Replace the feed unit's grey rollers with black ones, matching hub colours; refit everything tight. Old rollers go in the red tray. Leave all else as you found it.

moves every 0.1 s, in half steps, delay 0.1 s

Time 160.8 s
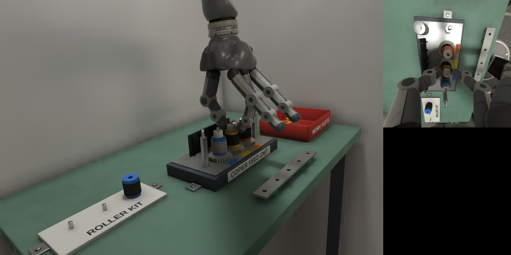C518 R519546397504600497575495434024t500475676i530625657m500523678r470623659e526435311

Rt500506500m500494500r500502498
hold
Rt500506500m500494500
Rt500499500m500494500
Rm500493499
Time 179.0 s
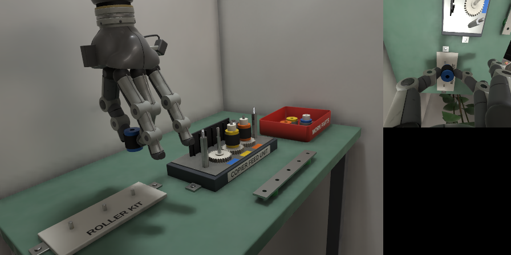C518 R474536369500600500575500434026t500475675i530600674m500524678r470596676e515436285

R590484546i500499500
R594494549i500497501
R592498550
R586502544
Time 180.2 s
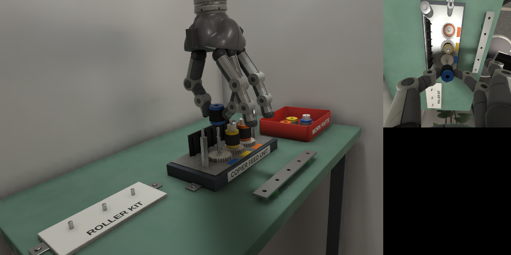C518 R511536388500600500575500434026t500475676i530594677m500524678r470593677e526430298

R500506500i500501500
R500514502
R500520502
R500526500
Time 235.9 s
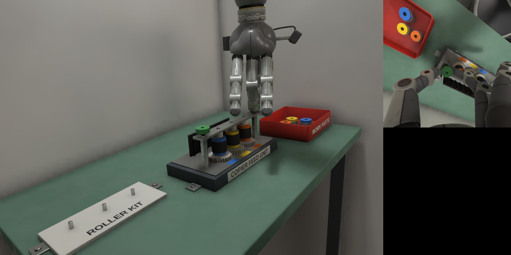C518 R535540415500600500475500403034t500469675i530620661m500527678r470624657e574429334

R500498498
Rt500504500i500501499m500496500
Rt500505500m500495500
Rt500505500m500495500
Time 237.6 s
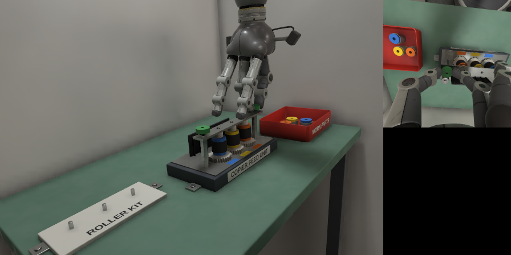C518 R535540415500600500429500430021t500477676i530610669m500520678r470609668e570429333

R500500502500602500500i500492504r500493504
R500500502500604500500t500511496r500493504
R500500502502604500500i500494503r500494503e466500488
R500500502502602498500i500494503r500494503
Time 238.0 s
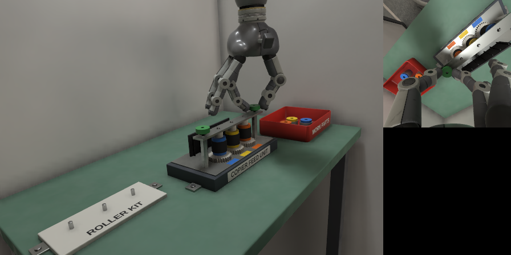C518 R534540415500600499400500502021t500477676i530601674m500521678r470600673e565429331

R500500502500602500500
R502500502500604500500
R502500502500606500500
R502500502500608500500
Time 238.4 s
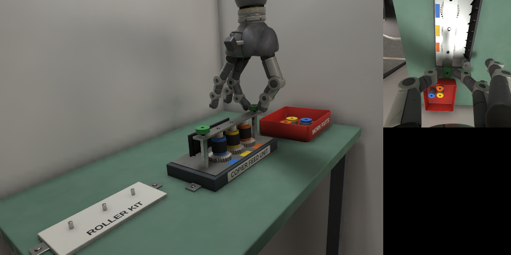C518 R534540415500600500432500574021t500477676i530595676m500521678r470595676e558429329

R504500502500608500500
R504500502500608500500
R504500502500608500500
R504500500500608498500
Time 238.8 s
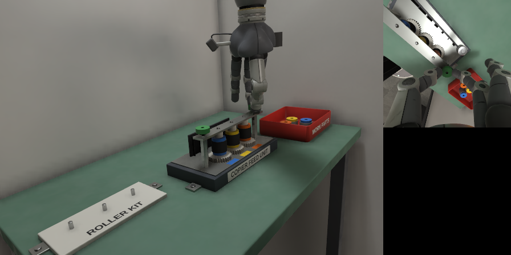C518 R534540415500600500510500600021t500477676i530595676m500520678r470595676e552430327

R504500500500608498500
R504500500500610500500
R504500500500610500500
R504500498500608500500
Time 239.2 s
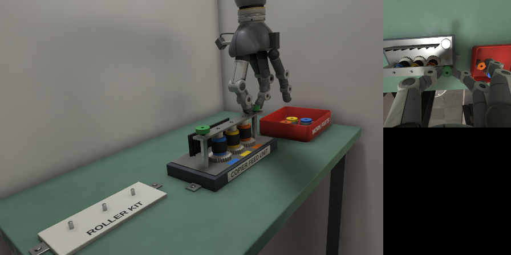C518 R534540415500600500581500559021t500477676i530595676m500520678r470595676e545432325

R504500498500608498500
R504500498500608498500
R502500498500608500500
R502500498500608500500e454526489
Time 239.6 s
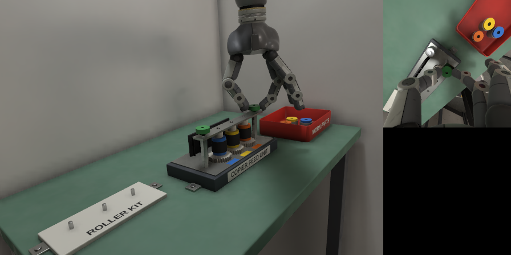C518 R535540415500600500598500478021t500476676i530595676m500520678r470595676e537436323

R502500498500608498500
R502500498500608498500
R502500498500608500500
R500500498500608500500
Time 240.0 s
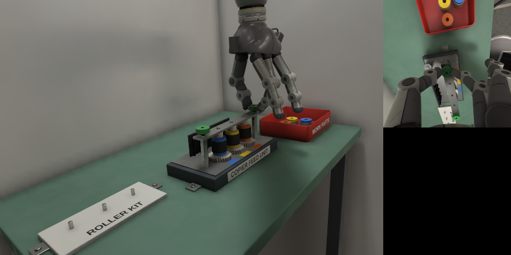C518 R535540415500600500549500413021t500476676i530595676m500520678r470595676e527442321

R500500498500608500500
R500500500500592500500
R500500500500566500500
R500500500500548500500
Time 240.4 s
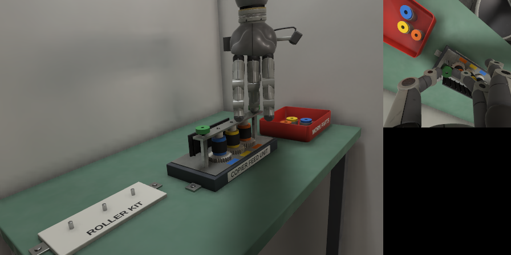C518 R535540415500600500472500404021t500476676i530595676m500520678r470595676e518450319

R500500500498542500500
R500500500498542500500e476538503
R500500500500532500500e470548499
R500498500500514500500
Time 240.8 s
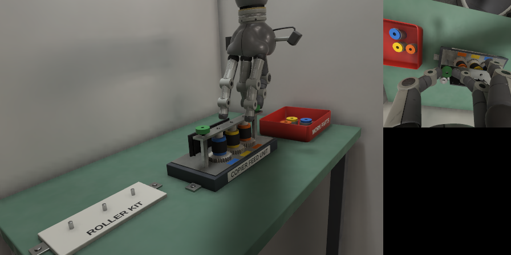C518 R535541415500600500439500420021t500477676i530595676m500520678r470595676e513457320

hold
R500500500500500500500
hold
hold
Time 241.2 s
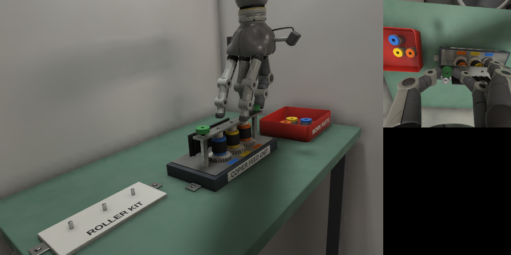C518 R535541415500600500434500425021t500477676i530595676m500520678r470595676e511460319

R500498500500498500500t500506498m500491497e496506500
Rt500499500m500499500e492514501
R500500500500496500500t500498500m500501500e492514501
R500500500500488500500t500497500m500502500e496508500
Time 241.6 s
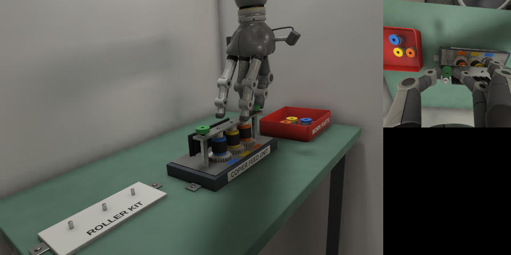C518 R535540415500600500435500424022t500476676i530595676m500521678r470595676e510462319

R502498500500454500500t500497500m500504500
R502498500500416500500t500497500
R502496500500398500500t500498500i500508496r500508496
R502498500500396500500i500517491m500502500r500516491
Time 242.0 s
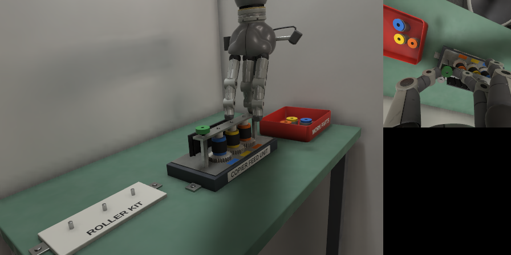C518 R535540415500600500466500406029t500473676i530595676m500525678r470595676e513458319

R500500500500400500500i500520488r500517491
R502500500500406500500i500519487r500516490
R502498500500406500500r500513490
R500498500500398500500i500509492r500511491
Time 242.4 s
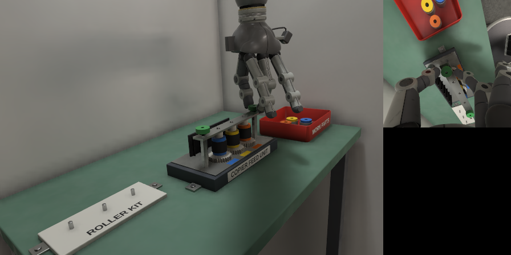C518 R535540415500600500542500409032t500472676i530615665m500526678r470613666e521448320

R500500502500394500500
R500500502500392500500r500505496
R500498500500392500500i500502498
R500498500500394500500
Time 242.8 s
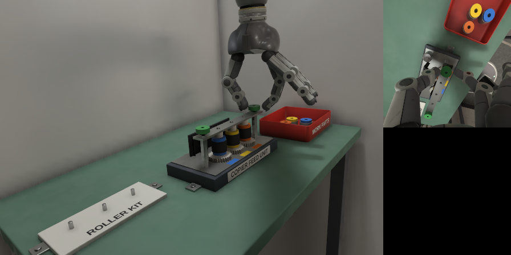C518 R535540415500600500595500469032t500472676i530623658m500527678r470623658e530440321

R500500500500394500500
R500500500498392500500i500501500
R500500500498392500500
R500498502500394502500
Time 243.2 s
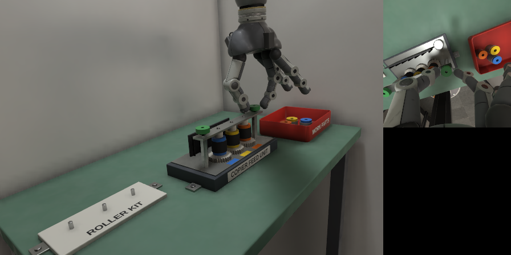C518 R535540415501600500587500550032t500472676i530625657m500527678r470624657e539434323

R500498500500394502500
R500498500500392500500
R500500500500392500500
R498500500500392500500
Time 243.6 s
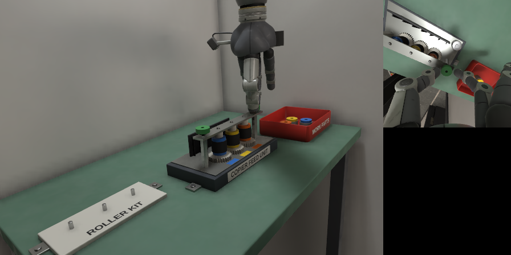C518 R535540415500600500520500598032t500472676i530625657m500527678r470624657e547431326

R500500498500394500500
R500500498500394500500
R500500500500392500500
R500500500500392500500
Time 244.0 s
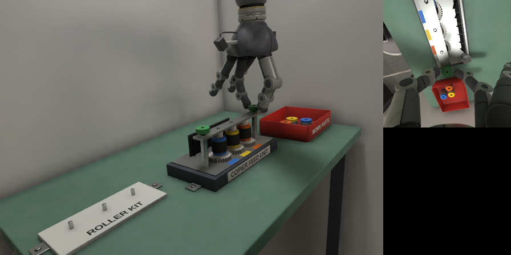C518 R535540415500600500441500580032t500472676i530625657m500527678r470624657e555429328

R500500500500394500500
R500500500500396500500
R500500500500398500500
R500500500500398500500
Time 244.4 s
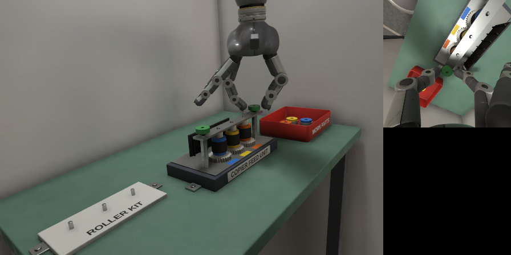C518 R534540415500600500400500510032t500472676i530625657m500527678r470624657e561428330

R502500498500398500500
R502500498500398498500
R500500500500398500500e515502508
R500500500498398500500
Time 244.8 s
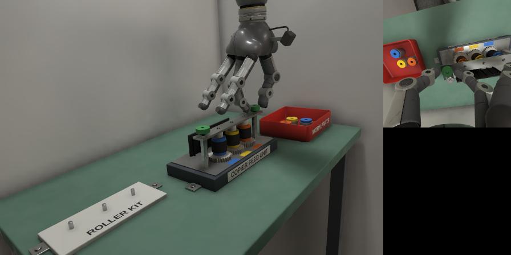C518 R535540415500600500424500435032t500472676i530625657m500527678r470624657e567428331

R500502500500410500500
R500502500500450500500
hold
R500500500500500500500
